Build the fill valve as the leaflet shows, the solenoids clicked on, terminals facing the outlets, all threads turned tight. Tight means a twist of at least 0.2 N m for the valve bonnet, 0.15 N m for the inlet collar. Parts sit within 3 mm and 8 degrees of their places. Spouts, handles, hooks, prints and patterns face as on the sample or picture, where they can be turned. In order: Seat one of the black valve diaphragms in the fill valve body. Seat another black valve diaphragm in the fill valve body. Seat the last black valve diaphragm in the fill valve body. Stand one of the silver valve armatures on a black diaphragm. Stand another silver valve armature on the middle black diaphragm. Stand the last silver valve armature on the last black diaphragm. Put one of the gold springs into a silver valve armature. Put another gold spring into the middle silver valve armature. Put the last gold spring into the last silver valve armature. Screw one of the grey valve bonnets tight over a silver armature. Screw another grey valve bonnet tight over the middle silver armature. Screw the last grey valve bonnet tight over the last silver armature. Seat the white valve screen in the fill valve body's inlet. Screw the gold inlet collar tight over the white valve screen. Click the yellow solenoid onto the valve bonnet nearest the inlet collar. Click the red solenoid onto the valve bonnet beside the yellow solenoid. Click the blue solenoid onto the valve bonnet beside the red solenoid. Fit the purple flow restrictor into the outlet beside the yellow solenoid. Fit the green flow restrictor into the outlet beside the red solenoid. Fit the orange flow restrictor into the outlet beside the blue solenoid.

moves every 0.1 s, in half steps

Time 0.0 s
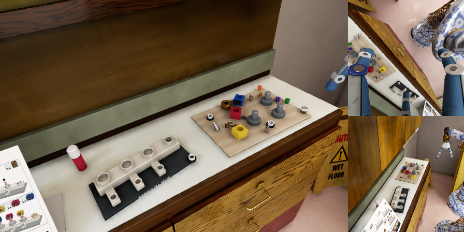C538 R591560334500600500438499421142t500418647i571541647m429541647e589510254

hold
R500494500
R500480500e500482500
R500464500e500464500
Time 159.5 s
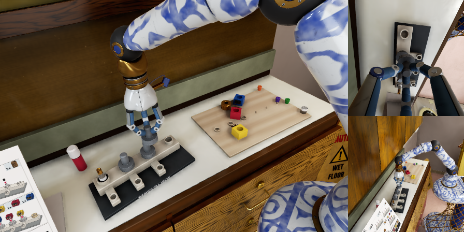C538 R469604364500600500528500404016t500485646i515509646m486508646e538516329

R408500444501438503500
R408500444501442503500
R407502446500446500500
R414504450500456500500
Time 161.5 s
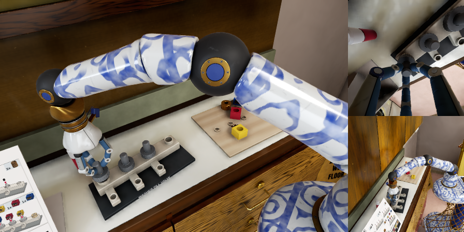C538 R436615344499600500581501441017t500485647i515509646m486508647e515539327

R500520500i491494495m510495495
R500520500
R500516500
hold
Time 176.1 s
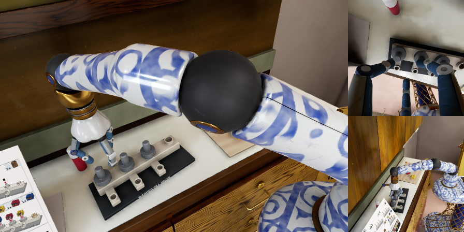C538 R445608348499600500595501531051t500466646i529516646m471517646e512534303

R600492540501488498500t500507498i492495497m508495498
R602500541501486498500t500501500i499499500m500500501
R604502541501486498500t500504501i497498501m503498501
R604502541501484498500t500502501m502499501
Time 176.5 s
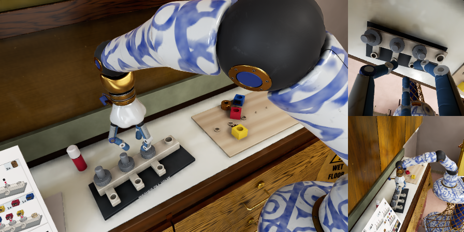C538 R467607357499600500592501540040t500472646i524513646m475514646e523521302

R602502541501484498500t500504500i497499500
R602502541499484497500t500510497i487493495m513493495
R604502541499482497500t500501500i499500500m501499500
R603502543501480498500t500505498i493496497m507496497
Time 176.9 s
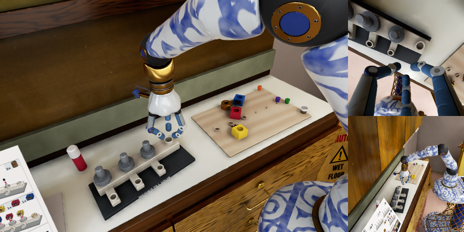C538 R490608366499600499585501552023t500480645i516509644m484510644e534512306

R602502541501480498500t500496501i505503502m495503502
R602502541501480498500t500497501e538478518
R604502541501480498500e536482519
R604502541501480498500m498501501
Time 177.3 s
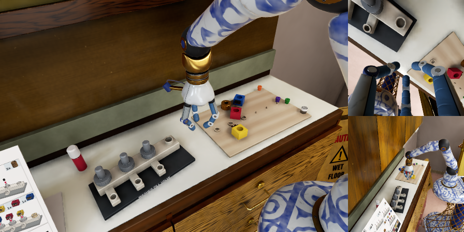C538 R513609375499600500576501565031t500476646i520512646m480512646e543506311

R604502541501480498500
R602502541501480498500
R602504541500480500500
R604504541501480498500
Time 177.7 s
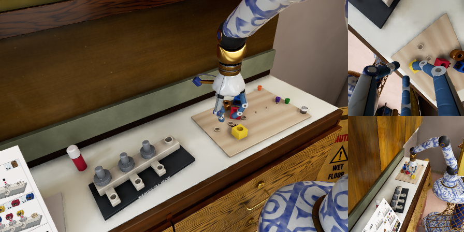C538 R535609384499600500565501576033t500476646i521512646m479512646e552504317

R605502540501480498500
R603502539501480498500
R604502541501480498500
R604502541501480498500
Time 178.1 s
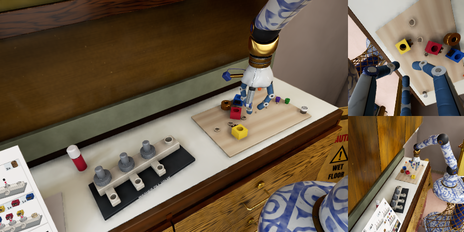C538 R558610392499600500553500585033t500476646i521512646m479512646e558504324

R602504541499480497500
R603504539498482499500
R602502541500484500500
R604502541503484499500
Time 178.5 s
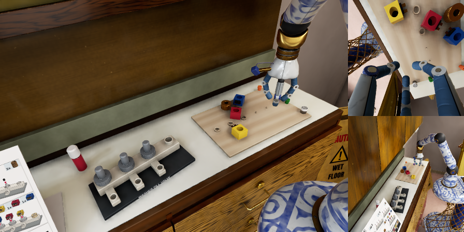C538 R581611401499600499541501591033t500476646i521512646m479512646e563507335

R603504539501484498500
R603508539501484498500e527528556
R597518539501486498500
R590530534501488498500
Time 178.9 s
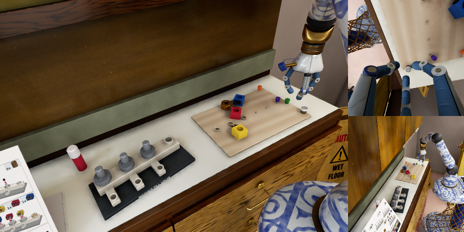C538 R603613410500600499530501595033t500476646i521512646m479512646e569513347

R571548527502490501500
R550560520502492501500
R528552512503494499500
R509534503
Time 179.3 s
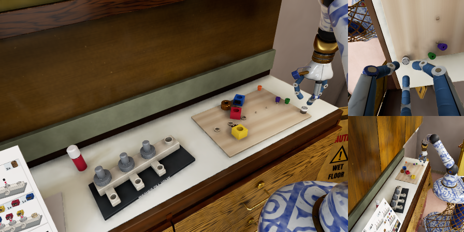C538 R615624415499600499524501597033t500476646i521512646m479512646e576520358

R501516498
R498506499
hold
hold
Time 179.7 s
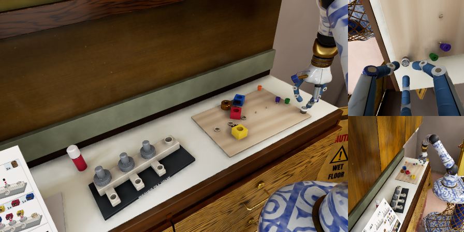C538 R615627415500600500523500597033t500476646i521512646m479512646e576521358

R498504499
R499514497
R497524497
R497528497
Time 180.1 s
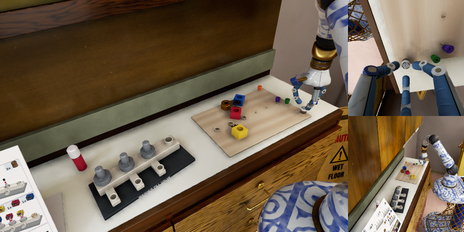C538 R615629415500600500523500597033t500476646i521512646m479512646e576522359

R498524499
R498518499t500503500i498499500m502499500
Rt500505500i496498500m504498500
hold
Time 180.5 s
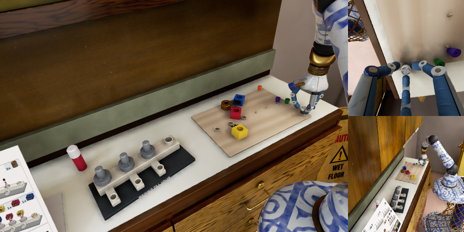C538 R614634414500600500523500597029t500478646i519511646m480511647e576523361

Rt500505500i496498500m504498500
Rt500505500i496498500m504497500
R500500500t500505500i496498500m504497500
Rt500505500i496498500m504497500
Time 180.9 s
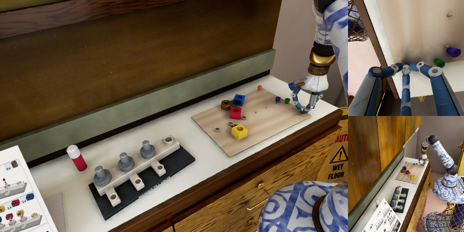C538 R615633414500600500524500597019t500483647i515509647m484509647e576523361

R500498500t500502499i498498499m503498499
R500490500t500506496i492495495m509495495
R500476500500498500500t500511494i487492492m514492491
R500456500500496500500t500512494i486492492m515491491
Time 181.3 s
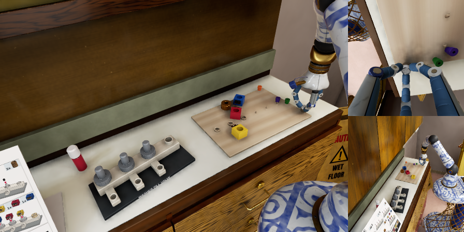C538 R615632414500600500523500597017t500484646i514508646m485508647e576522360

R494442498500492500500m514492492
R469446493500488500500
R443458486500484500500
R421474478500480500500
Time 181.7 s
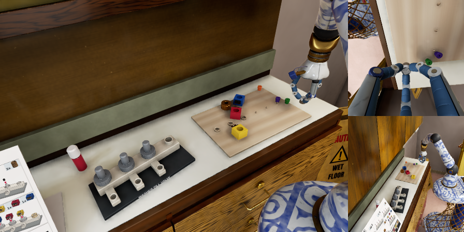C538 R610621413500600500516500599016t500484646i514508646m486508646e573516352

R407484475500476500500
R401492473498474499500
R399498473497472501500
R399500474499468502500e468486465
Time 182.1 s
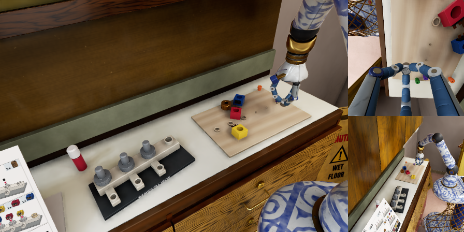C538 R590618408500600500498500600016t500484646i514508646m486508646e567510342

R399500474499466502500
R399500474500466500500
R399500473500466500500
R397500472499466502500
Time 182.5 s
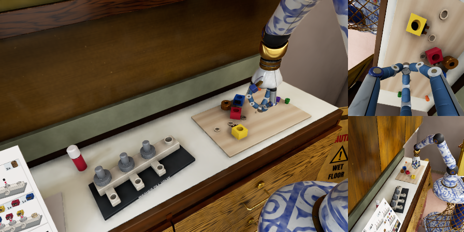C538 R565618401500600501469499595016t500484646i514508646m486508646e560507335

R399500473499464502500
R399500474500464500500
R399500473500464500500
R399500473497464501500
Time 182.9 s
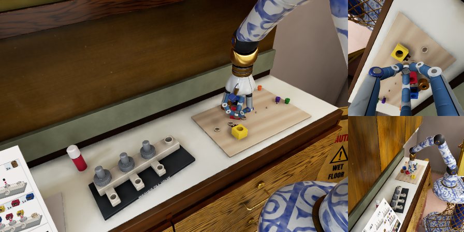C538 R542618395500600501444499583016t500484646i514508646m486508646e555507330

R399500473497466501500
R399498474499466502500
R399498473501468503500
R399500473500470500500
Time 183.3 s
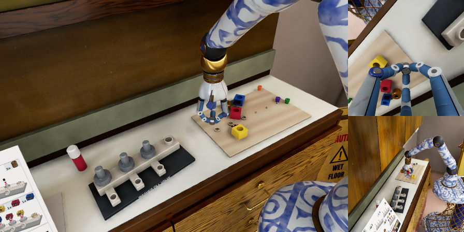C538 R520618389500600500425500566016t500485646i514508646m486508646e549509328

R399500473500470500500
R399500473499472502500
R401500473499476502500
R409500476499480502500
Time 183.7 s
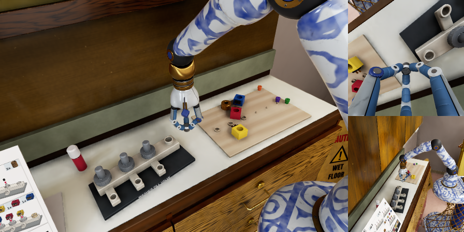C538 R501618383500600500414500551016t500485646i514508646m486508646e540513328

R421500478501484503500
R442500484502490501500
R465500490500494500500
R484500497499498502500
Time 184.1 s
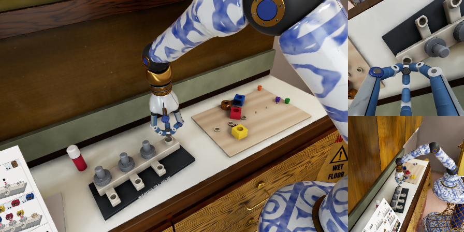C538 R485618379500600500409500541016t500485646i514508646m486508646e534517327

Rm513491493
hold
hold
R502508501
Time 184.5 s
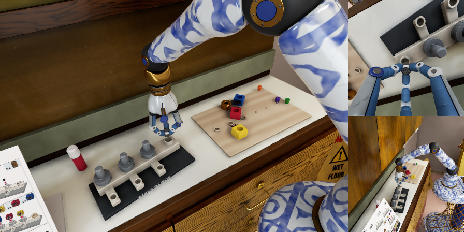C538 R484618379499600500409500541016t500484646i514508646m485508646e534517327

R503518499
R503524499
R502524501
R502518501
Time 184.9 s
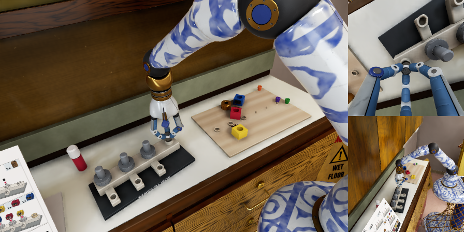C538 R485623379499600500409500541016t500484646i514508646m485508646e533519328

R502512501
R500506500
hold
hold
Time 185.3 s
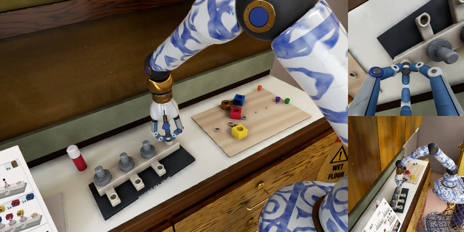C538 R485624379499600500409499541016t500484646i514508646m485508646e533519329

R500506500t500514493i484490490m518489489
R500512500i483490490
Rt500505498i494497497m507496497
Rt500499500i501501500m499500500
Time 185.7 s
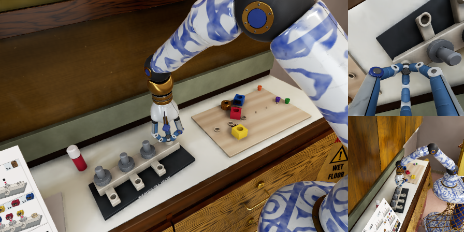C538 R485626379499600500409499541016t500484646i514508645m485508646e532520329

R500502500500498500500t500498500m499501500
R500500500t500498500i502501500m498501500
R500492500t500498500i502501500m498501500e496500492
R500480500
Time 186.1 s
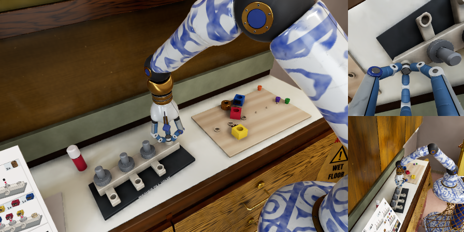C538 R485625379499600500408500540022t500482646i516510646m483509647e532520328

R500476500500502500500m499501500
R500476500t500499500
R500486500t500499500i501500501m500501500
hold
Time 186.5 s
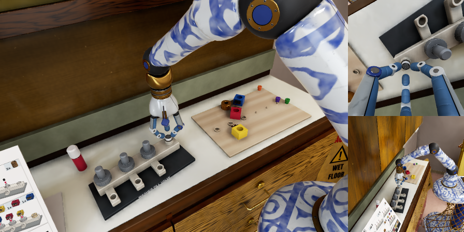C538 R485620379499600500409499541024t500480646i517510646m482510647e533518327

Rt500499500
R500500500t500505500i496498500m505497500
Rt500510500i491495500m509495500
Rt500507497i490494495m510495495
Rt500501500i499499500m502499500
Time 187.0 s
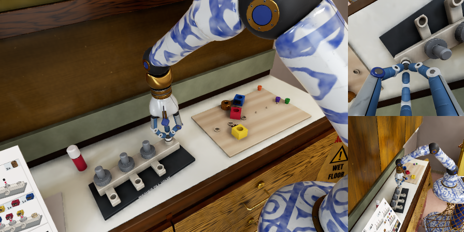C538 R485621379499600500409500541009t500488646i511506646m489506646e533518327

Rt500502501i498499501m502499501
Rt500509497i490494495m510494495
Rt500500501i500500501m500500501
Rt500502499i497498498m503498498
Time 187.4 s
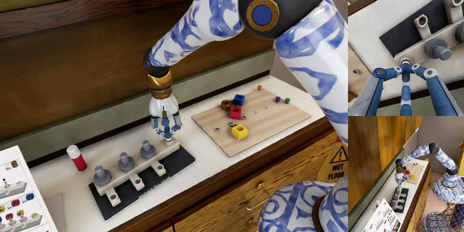C538 R485621379499600500409500541000t500491645i507504644m493504644e533518327

R500502500t500505498i494497497m507496497
R500506500t500500501i501501502m499501502
R500508500t500505497i493496496m507496496
R500510500t500499501i502501501m498501501
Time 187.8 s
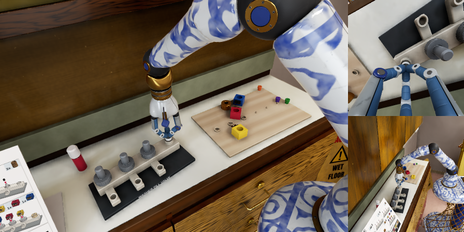C538 R485622379499600500409500541001t500491646i508504646m493504646e533519328

R500512500t500499501m498501501
R500512500
R500512500i501501501
R500514500
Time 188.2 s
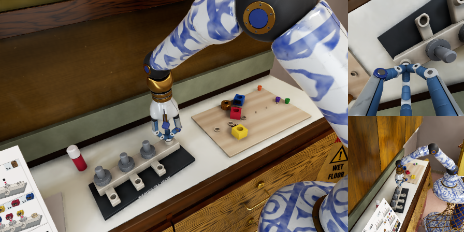C538 R485623379499600500409499541002t500491646i509505646m492505646e532519328

R500518500t500498501m498501501
R500522500t500497501
R500524500
Rt500497502i501501502m497501502
Rt500501500i498499499m502499499
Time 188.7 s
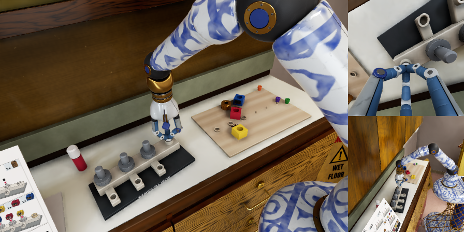C538 R485624379499600500409499541002t500491645i508504645m492505645e532519328

Rt500506497i492496495m508495495
Rt500510495i486492491m514491491
R497518501t500507496i489494493m511493493
R497512501t500498500i498499498m502499498
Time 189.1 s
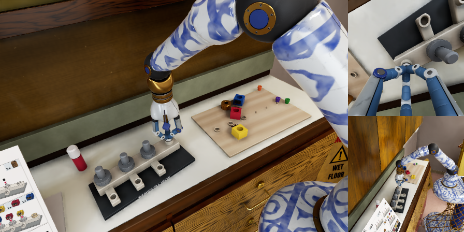C538 R485624379500600500409500541000t500493644i506503644m494504644e532520328

R497508501t500489503i508505502m491505502
R497502501t500486503i512507503m488507503
R500496500t500485504m488507503
R502490501i510506503m489506503
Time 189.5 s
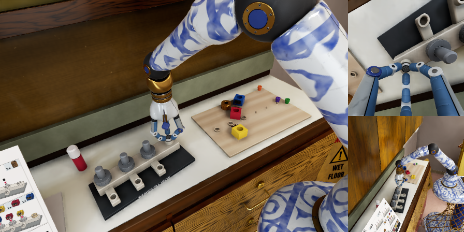C538 R485623379500600500409500541022t500479647i516509646m484509646e532519328

R501480503t500497500i504503501m495503501
R503472503t500501500i501501501m499500501
R518468515t500496500i505503500m496502500
R540468536t500490500i509505500m491505500
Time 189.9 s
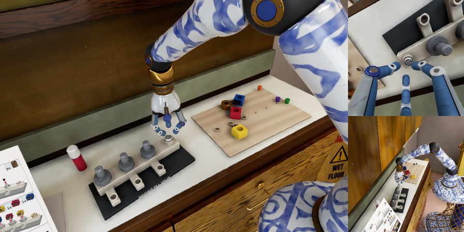C538 R487617381499600500409499541031t500476647i520512647m480512647e535517328

R561474556t500488500i511506500m489506500
R575488565499498497500t500491500
R581498571
R583504572500498500500
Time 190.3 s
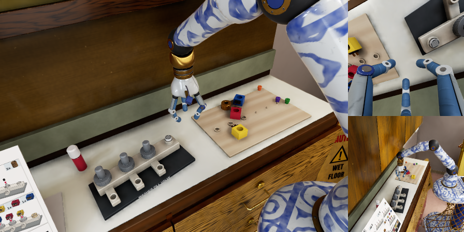C538 R504615396500600499408500540053t500466647i530517647m470517647e541516334

R583508572
R583508572
R581508571
R582506574
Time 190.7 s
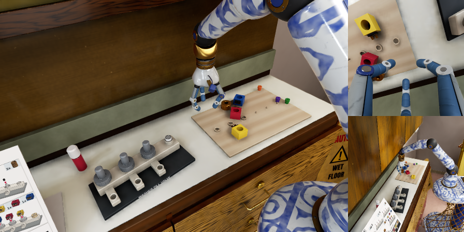C538 R519617410500600499408500539053t500465647i530517647m470517647e547518343

R582508574501498498500
R581512569
R575520565e519528543
R566530558502500501500
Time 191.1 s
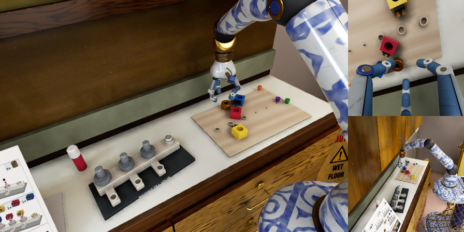C538 R539620427500600499408500539054t500465647i530517647m470517647e553524354

R548534543
R525532524
R510522508
R502510501
